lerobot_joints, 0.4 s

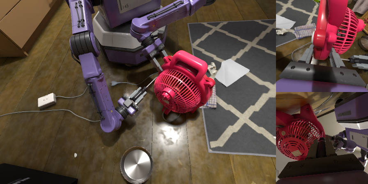R joints 86 18 2 50 115 -141 -83, 498 -201 143, -29 96 0, -94 -28 18, 25. L joints 85 5 77 107 -7 130 72, 458 -44 202, 72 19 -67, 26 -97 1, 54. Torso joints 24. Camera 807 -334 720, -48 18 -86, 50 86 -10
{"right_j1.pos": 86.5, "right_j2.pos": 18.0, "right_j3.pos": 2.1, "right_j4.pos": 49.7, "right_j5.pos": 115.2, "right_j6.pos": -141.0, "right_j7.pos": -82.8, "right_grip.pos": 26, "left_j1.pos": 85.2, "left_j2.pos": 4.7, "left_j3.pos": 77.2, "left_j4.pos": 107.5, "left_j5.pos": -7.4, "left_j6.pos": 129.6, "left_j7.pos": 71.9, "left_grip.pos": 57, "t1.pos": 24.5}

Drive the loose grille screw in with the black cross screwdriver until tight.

{"right_j1.pos": 85.7, "right_j2.pos": 15.8, "right_j3.pos": -1.5, "right_j4.pos": 48.0, "right_j5.pos": 122.8, "right_j6.pos": -145.2, "right_j7.pos": -139.1, "right_grip.pos": 0, "left_j1.pos": 85.2, "left_j2.pos": 4.7, "left_j3.pos": 77.3, "left_j4.pos": 107.3, "left_j5.pos": -7.3, "left_j6.pos": 129.6, "left_j7.pos": 71.8, "left_grip.pos": 15, "t1.pos": 24.5}
